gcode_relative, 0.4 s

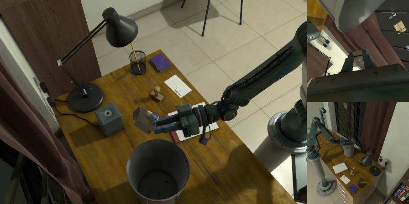R 486 180 334, 91 39 -16, -29 85 44, 27. Camera 407 550 1064, 13 -53 -84, -98 -22 -1

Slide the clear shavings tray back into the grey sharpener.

G91 G1 X20.4 Y-64.1 Z-36.9 A-12.3 B10.5 C0.2 S0.3
